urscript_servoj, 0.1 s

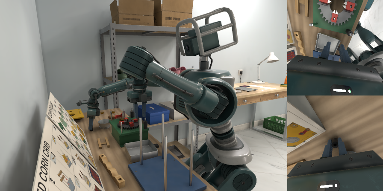R joints 93 12 -111 45 -77 69 18, 657 -135 28, 17 4 -98, 24 -97 1, 19. L joints 121 21 -103 116 -64 77 29, 332 31 163, 1 0 -100, -86 -50 -1, 30. Torso joints 303. Base. Camera 230 886 455, 9 -97 -22, -100 -9 -2
servoj([1.6270, 0.2104, -1.9376, 0.7833, -1.3361, 1.1957, 0.3108]) # right
rq_move(212) # right
servoj([2.1205, 0.3749, -1.7998, 2.0304, -1.1171, 1.3482, 0.5020]) # left
rq_move(186) # left
set_torso([0.303])
set_base([0.000, 0.000, 0.0000])

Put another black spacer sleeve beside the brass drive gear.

servoj([1.6921, 0.2454, -1.9280, 0.8618, -1.3312, 1.2382, 0.3475]) # right
rq_move(255) # right
set_base([0.000, 0.000, 0.0002])
